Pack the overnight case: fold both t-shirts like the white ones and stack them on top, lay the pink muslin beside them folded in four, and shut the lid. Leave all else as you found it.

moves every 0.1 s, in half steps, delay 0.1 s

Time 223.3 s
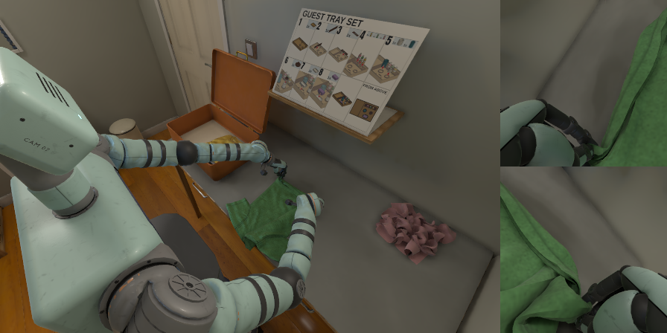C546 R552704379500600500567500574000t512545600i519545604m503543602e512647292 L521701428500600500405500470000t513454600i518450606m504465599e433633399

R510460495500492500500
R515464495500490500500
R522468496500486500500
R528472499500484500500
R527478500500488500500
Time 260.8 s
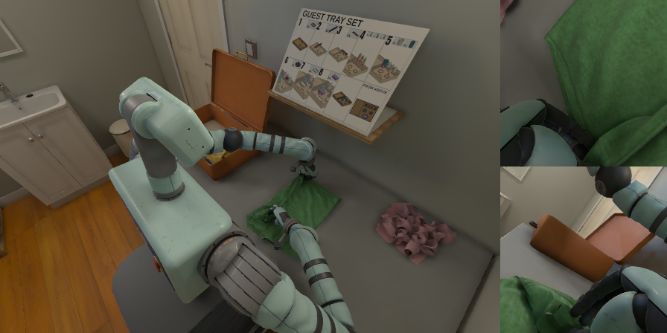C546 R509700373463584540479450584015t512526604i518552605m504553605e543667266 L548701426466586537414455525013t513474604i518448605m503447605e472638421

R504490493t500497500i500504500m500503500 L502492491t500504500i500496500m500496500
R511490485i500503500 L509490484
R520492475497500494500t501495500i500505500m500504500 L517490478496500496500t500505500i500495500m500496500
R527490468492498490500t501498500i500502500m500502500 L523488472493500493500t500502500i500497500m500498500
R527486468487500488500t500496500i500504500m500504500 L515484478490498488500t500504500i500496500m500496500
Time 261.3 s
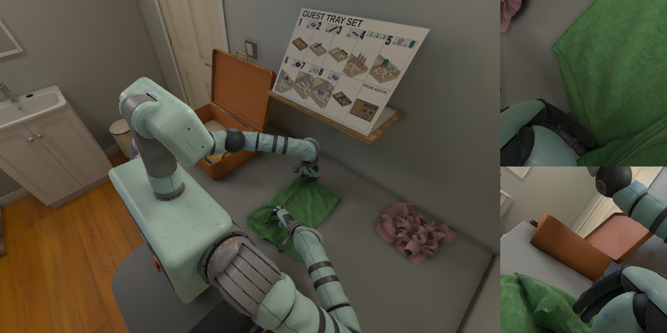C546 R513699369466586539478452585024t513521604i518558605m504557605e545663263 L551699422467588535413457526024t512479604i518442605m504442605e474637418

R524482476484502485500t500497500 L501478487487498485500
R519468488481502485500i500502500 L483466495482498484500m500498500
R521456495478502483500 L469450496479496481500
R523454499476502481500 L459448495479496478500e435502568
R521458500478504480500 L455450496479496478500
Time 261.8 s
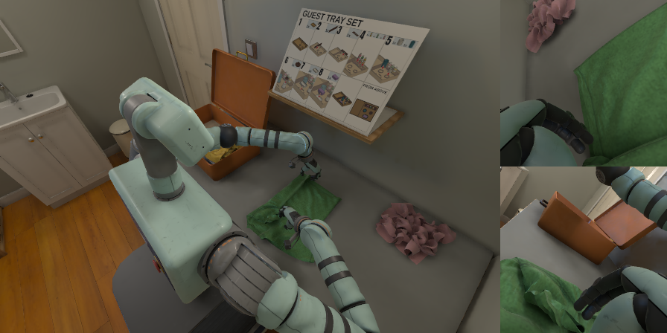C546 R521692364479595523473472592030t513518604i518561605m504561605e552654261 L550691418481596521407475529030t512482604i518439605m504439605e467638427

R523468499484504485500 L453462498484496485500
R522476496488502489500 L453472498488496492500
R524482495490502491500 L450478501490496493500
R524484495491502492500 L446480505493496493500
R520486496491502492500 L441482511493494493500
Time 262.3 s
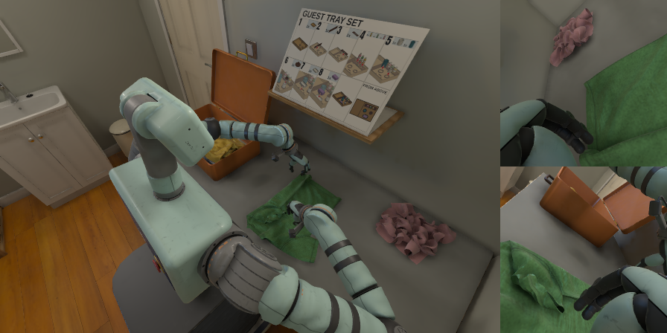C546 R529685362492599510474489596030t513518604i518561605m504561605e560644266 L536682418493599508404491527030t512482604i518439605m504439605e446639442

R520486496491502492500 L438486514491494495500
R521488498491502492500 L434488516491496495500
R520492496491502492500 L433490517493496493500
R515494498493502493500 L444494514494496495500
R510496498496502496500 L461496510496498496500
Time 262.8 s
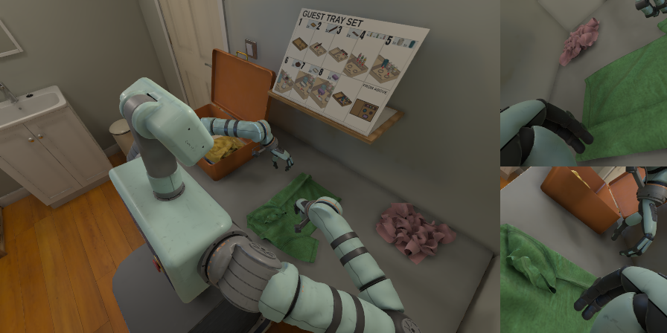C546 R534683362499600502475498597030t513518604i518561605m504561605e562640268 L521680422499600502403499523030t512482604i518439605m504439605e430640447

R504498498497500497500 L479496505
hold
hold
hold
R499496499
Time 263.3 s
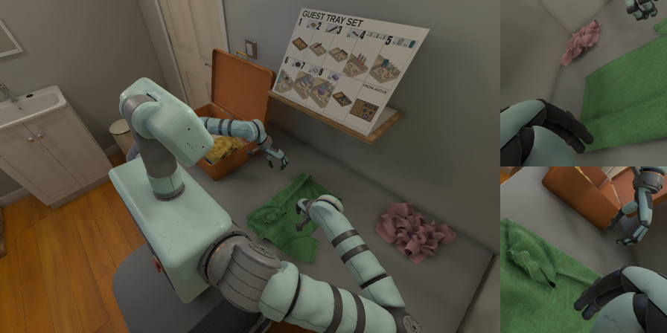C546 R536683361500600500475500597030t513518604i518561605m504561605e563639269 L517680423500600500403500523030t512482604i518439605m504439605e424639448

R503496500 L492498490500496500500
R511498502 L485498478500490500500
R523498507 L477500463500484500500t500501500i500499500m500499500
R533498511 L469504450500478500500
R539500517 L466508445500474500500i500499500m500499500
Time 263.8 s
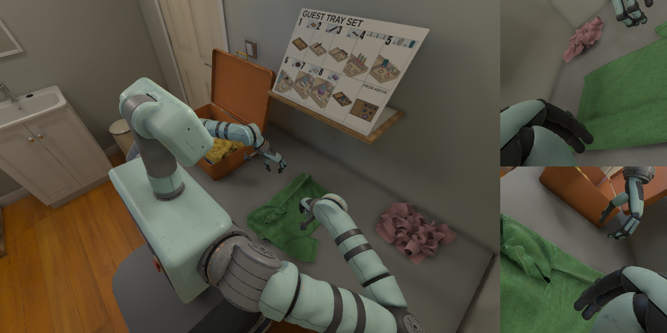C546 R541683363500600500475500597030t513518604i518561605m504561605e563638269 L512681415500600500401500511031t512482604i518439605m504439605e422641448

R541502521 L468510443500474500500m500499500
R539504522 L472512445499474501500t500501500i500499500m500499500
R539504525500502500500 L475512447499474501500
R540504528 L478514447500474500500t501502500i500499500m500499500
R538502529 L479516449500474500500
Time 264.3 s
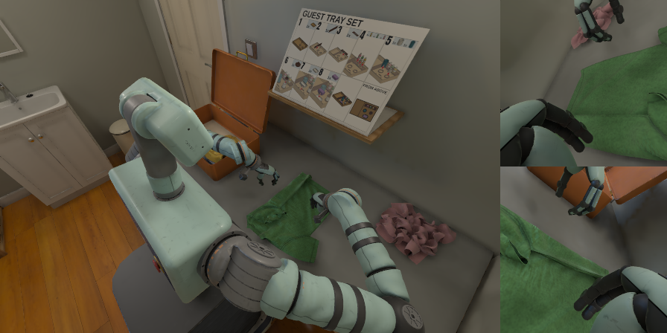C546 R552685370500600500476500597030t513518604i518561605m504561605e564638275 L505685400500600500401500486033t512484604i518437605m503438605e425649444

R537504534 L482516451500474500500
R539506538 L484520450500474500500
R541508541 L486524450500474500500
R542508543 L489528452500476500500
R537512545 L495532461500478500500
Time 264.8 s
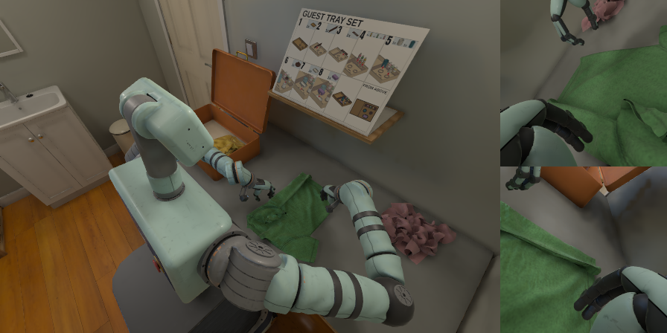C546 R563687380499600500476500597030t513518604i518561605m504561605e565640284 L502691388500600500407500464035t513485604i518437605m503437605e430659436

R536516546 L500536470500482500500
R533518544 L506536476500490500500
R526520540 L509534478500496500500
R520518534 L517524475
R515514525 L531512463
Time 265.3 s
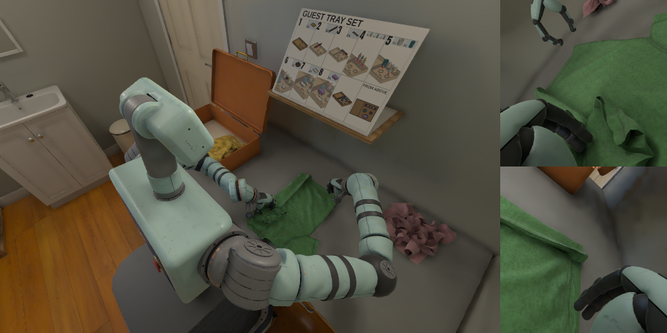C546 R573693392499600500476500597030t513518604i518561605m504561605e563644300 L505701380500600500411500454035t513485604i518437605m503437605e435670425

R509510517 L540504453e549506464
R505510510 L543502450500502500500
R502510507 L544500451500504500500
R502510504 L546500453500506500500
R499506501 L542498454499508499500e547488472
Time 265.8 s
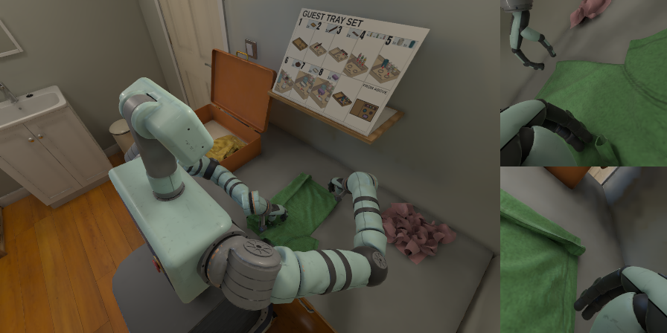C546 R575697395500600500476500597030t513518604i518561605m504561605e561646304 L517703367499600500410499456035t513485604i518437605m503437605e449671413

R496502502 L534496460499512499500e542482484
L525490469499518499500t500497500i500502500m500501500e534478496
L520482475499524499500t500492499i500506499m500503499
L516474479499530499500t501484497i499510498m500505499
L513468482500532500500t500501500i500499500m500501500
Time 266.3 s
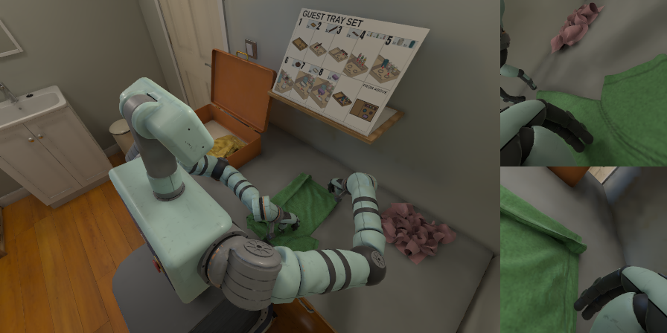C546 R575697396500600500476500597030t513518604i518561605m504561605e561646305 L524701359499600500404499471027t513480604i518441605m503439605e457667411

L513468480500530500500t499505501i500497501
L515476478499530499500
L517486475499532499500
L521492474500532500500
R497498500 L525496469500530500500
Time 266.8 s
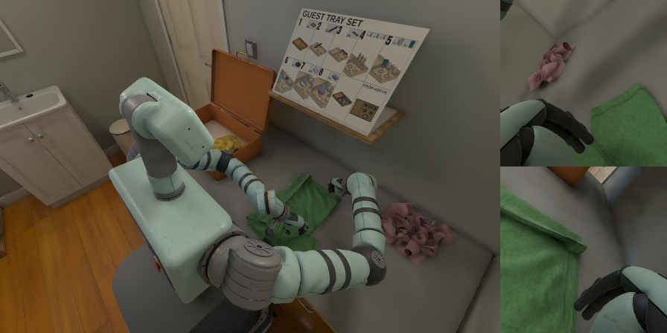C546 R575698396500600500476500597030t513518604i518561605m504561605e561646304 L529695353499600500400499501029t512482604i518440605m503439605e462660414

R497500500 L528500463499530499500e528476490
R497500500 L531502460499530499500
R497500500 L532504459499532499500
R499500499 L528506463499528499500
R497500497 L521506471499520499500
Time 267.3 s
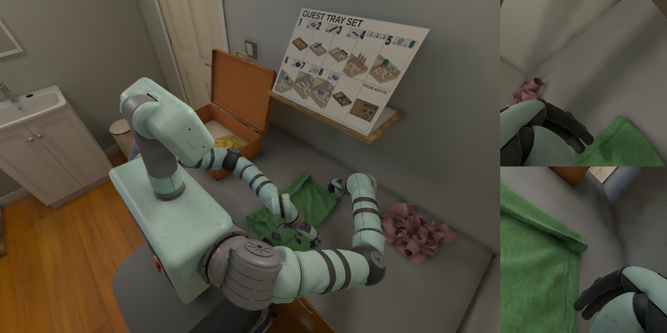C546 R575699396500600500476500597030t513518604i518561605m504561605e561647305 L539697341499600500405499532030t512482604i518440605m503439605e472653408

L512502481500512500500
hold
hold
hold
hold
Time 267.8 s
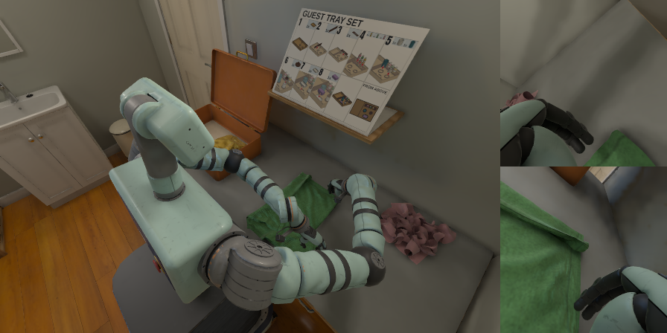C546 R575699396500600500476500597030t513518604i518561605m504561605e561647304 L541697339499600500407499537030t512482604i518440605m503439605e473652406

R497500500 L497504500
R497506500 L496510502
R494512500 L494514500499500499500
R494514500500498500500 L493518502
R494514500 L493520502
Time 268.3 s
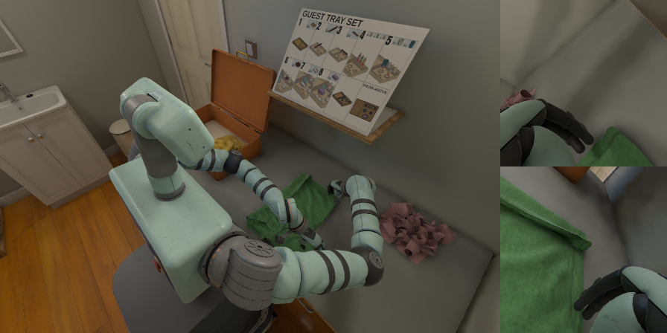C546 R574701396500600500476500597030t513518604i518561605m504561605e560648305 L540701339500600500407500537030t512482604i518440605m503439605e472654406

R494514500 L493518502
R496512499 L494514500
R496506499 L496508502
L497502500
R497500500
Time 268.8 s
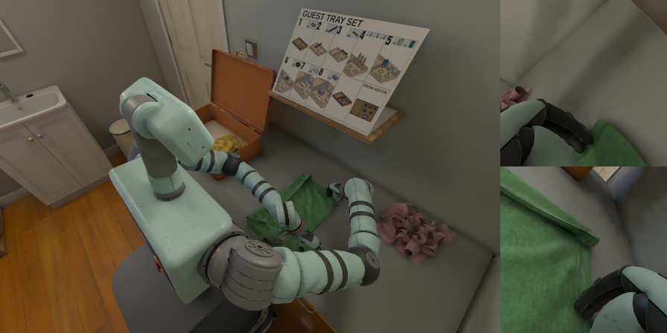C546 R574705396500600500475500597030t513518604i518561605m504561605e559650306 L540705339500600499407500537030t512482604i518440605m503439605e471656405

hold
R497498500
hold
R497500500 Li500499500
R497502500t500501500m499500500 Lt501500501m500500501
hold
Lt501500500
Rm500501500
Rt501501500
Lt501501500
Rm500501501
Rt501504500i500498500m500498501 L496502502500500500500t500497500i500502500m500503500
R496502502t501508499i500495499m500498500 Lt501492499i500505499m500503499
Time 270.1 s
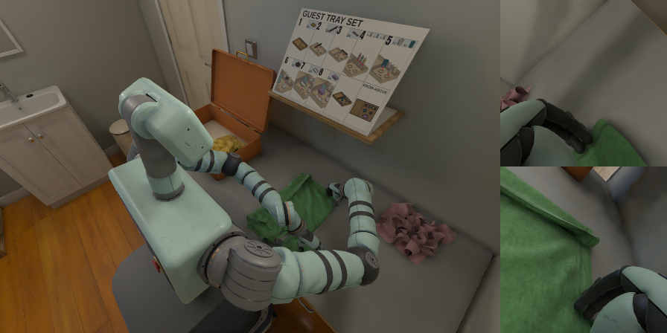C546 R574705396500600500475500597031t512517604i518560605m503560605e559650306 L540705339500600500407500537030t513482604i518439605m503439606e471656405

R496502504t502524493i500485496m500493498 L493502502t502478493i500514496m500508497
R496502504t504536484i499477491m501488495 L492502503t504466485i499523492m500513495
R496502504t504534482i499478490m501487495 L492500503t504466483i499522491m500513496
R496498504t503522487i500484493m500490497 L493498502t503478488i500516493m500510497
R496496504t504521488i499483493m500494499 L493498502t504478487i501518492
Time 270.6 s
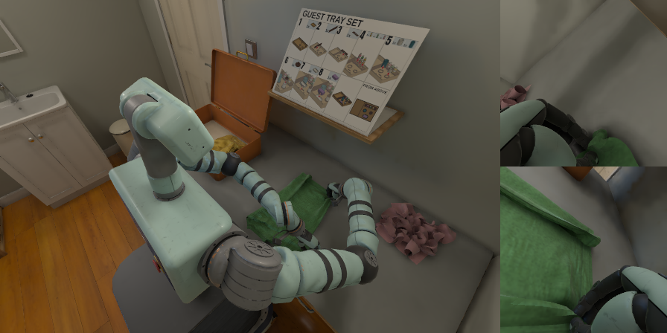C546 R573706397500600500475500597000t514538599i517548602m504549601e558650307 L539705340500600499407500537000t513463600i516451602m503451602e470657406

R496498504t504522488i499481492m500494499 L492498503t504477486i501520491m501507498
R496498504t505523487i501480491m500494498 L492498503t504477486i498520491m501508497
R496500504t504524485i497480490m500492497 L492500503t504476485i499521490m501509497
R496500504i497479490m501491497 L493500502t505475485i499522490m500509497
Rt505525485 Lm500510496
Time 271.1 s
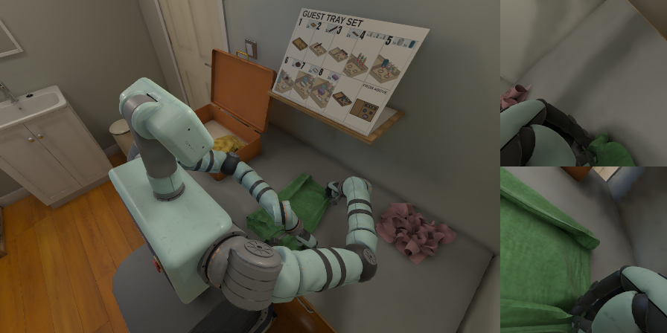C546 R573705398500600500475500597000t512539600i518547603m503547602e558650308 L537705340500600500407500537000t513461600i517451603m504453603e469657407

R497500503t505526484i498478489 Lt505474484i499523489
Rt505527483i498478488m500490496 Lt505473483i498523488m501510495
Li498523488m502511495
Rt505528482i498478488m500490495
Lt505473482
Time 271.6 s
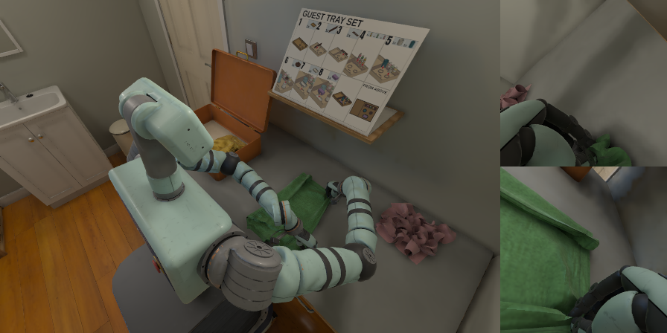C546 R573705398500600500475500597000t512538601i518545604m503545603e558650308 L537705340500600500407500537000t513461601i518453604m504454604e469657407

Rm501490495 Lt505472482
Ri498477487
L496500502
R499498501497500497500t505529481 L494490503499500499500i498524487m499512494
R496492502494500495500t505529481m500489494 L493476505497500497500
R493488505491502492500 L489462509496500496500t505472481
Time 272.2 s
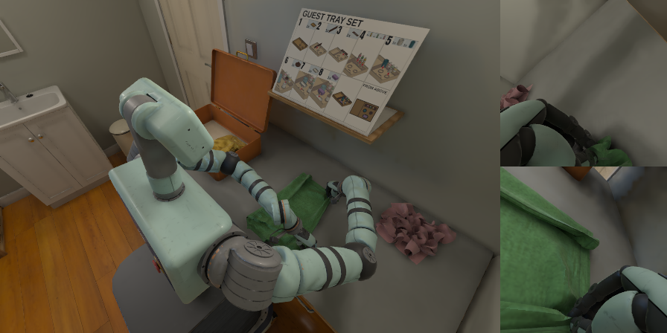C546 R573705398501600499475501597000t513538601i518545604m505546604e558650309 L537704341501600499407501537000t513461601i518453604m502455604e469657408

R490482508488502489500t505529481 L485456513496500496500t506471481i498524487
R490480508488500489500 L480456519496500496500
R489482509490500491500 L476460524494500495500
R488484510491500492500 L472466528494500495500i498525486m503511494
R486486512491500492500 L469472531496500496500
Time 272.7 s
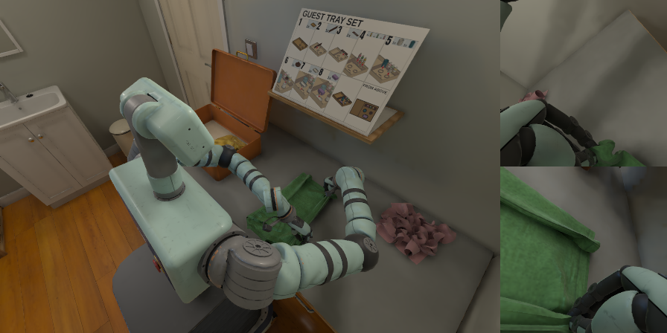C546 R571701400510599489476513596000t514539601i519545605m507546604e559645312 L532693346506600494407507537000t513461601i518453605m501456604e465655416

R485486513491500492500 L468476533496500496500
R486488512490500491500 L466478534496500496500
R486488512491500492500 L466484537496500496500e461492543
R485492513491500492500 L465492536493500496500
R485494513491500492500 L463498537493500496500
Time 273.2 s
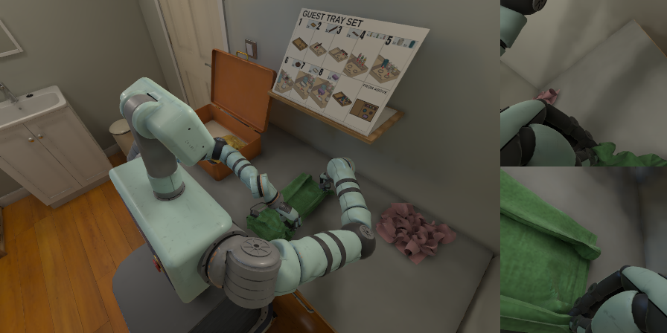C546 R568699403517597481478523595000t514539601i519545605m507546604e559642318 L524688355510599490408513536000t514461602i518454605m506455604e456654427

R485496513491500492500 L465500538496500496500
R485496513490498491500 L465506536496500496500
R486498512490500491500 L466510534496500496500
R485502511490500491500 L468518533494500495500
R488504510491500489500 L472526531494500495500
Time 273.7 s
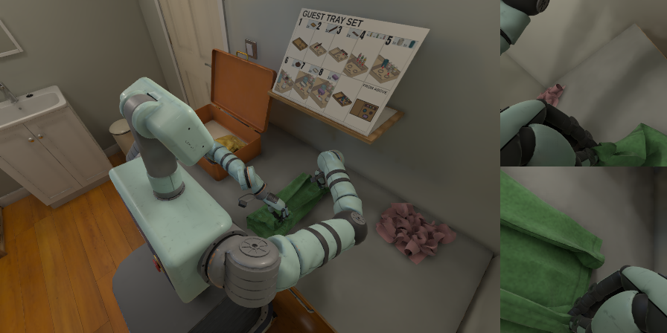C546 R565699407526592471480535592000t514539601i519545605m507546604e555639327 L514691366515597484409520535000t514461602i519454605m506455604e437656437

R490508508490500488500 L477534525494500495500
R492508506488500489500 L482538516494500495500
R494508503491500492500 L488534508496500496500
R497506500494500495500 L493524505497500497500
L497512500
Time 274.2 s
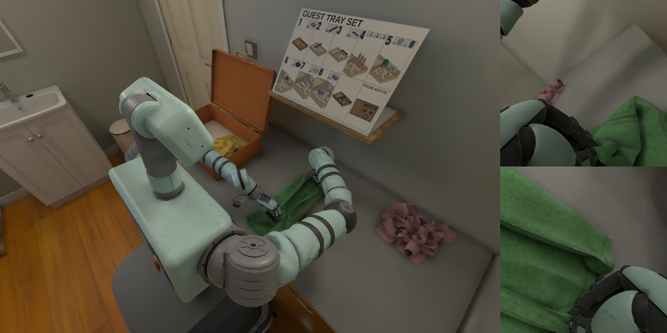C546 R564701409533587463483544588000t514539601i519545605m507546604e551639333 L510699371519596479410525534000t514461602i518454605m507455604e427659437

hold
hold
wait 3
R500498497 L501498496499500499500
R501498496
hold
